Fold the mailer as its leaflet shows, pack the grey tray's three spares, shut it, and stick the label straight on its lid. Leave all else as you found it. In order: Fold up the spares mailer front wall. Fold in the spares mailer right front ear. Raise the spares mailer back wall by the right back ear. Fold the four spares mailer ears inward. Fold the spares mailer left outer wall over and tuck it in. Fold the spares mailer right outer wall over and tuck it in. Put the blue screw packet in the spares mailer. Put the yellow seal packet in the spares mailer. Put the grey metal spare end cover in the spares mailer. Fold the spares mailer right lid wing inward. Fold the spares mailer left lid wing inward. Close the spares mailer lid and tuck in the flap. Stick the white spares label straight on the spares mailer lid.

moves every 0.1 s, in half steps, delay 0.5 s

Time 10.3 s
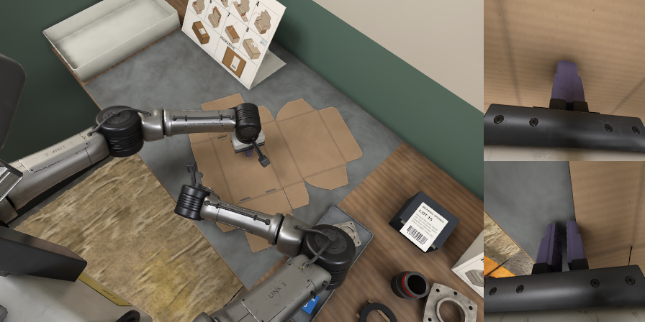C564 R471712323507594533592481534010e542656276 L504714367500600500405500469000e425653350

R565470522502502499500
R573482524495502515500
R572494522489502528500
R568508520487502533500
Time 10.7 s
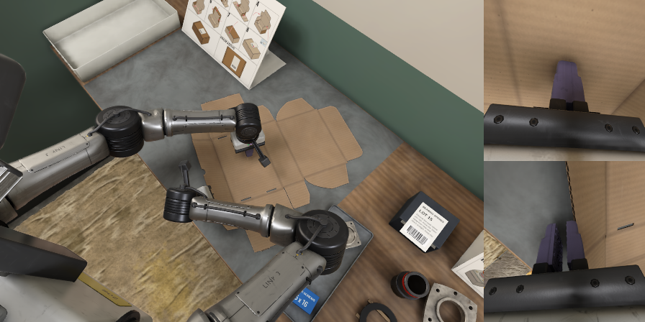C564 R475705324525588539587462530010e540650282 L504714367501600500405501469000e425653350

R559518516490500534500
R535516507495500522500
R512508493498502508500
R485500455504504502500e510502478
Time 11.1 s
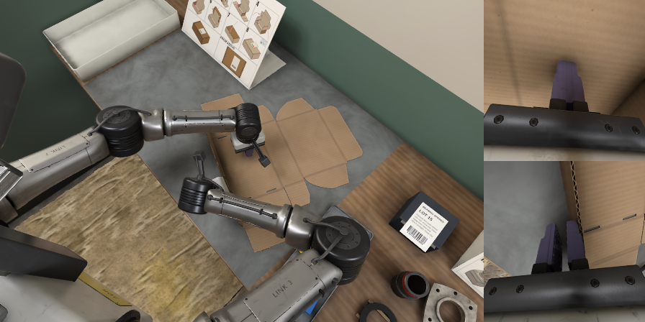C564 R490701330515592535591473530011e549644272 L504714367501600500405501469000e425653350

R470500415507508503500e516510460
R467508398505506504500e515520451
R472516407504504502500e510526454
R492518432500502504500e513514452
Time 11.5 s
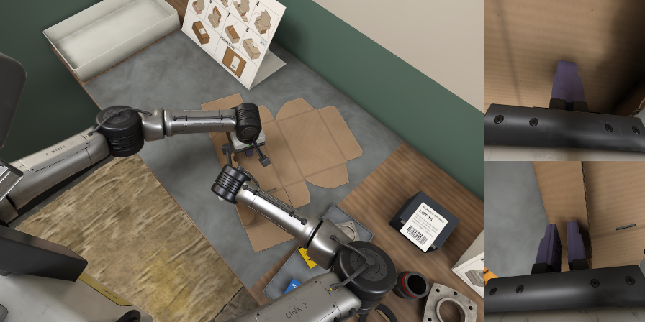C564 R495703331503594533594486531011e554643263 L504714367501600500405501469000e425653350

R517516459499498505500e517496450
R546512491496496509500
R559506521496496512500
R556500546496496512500
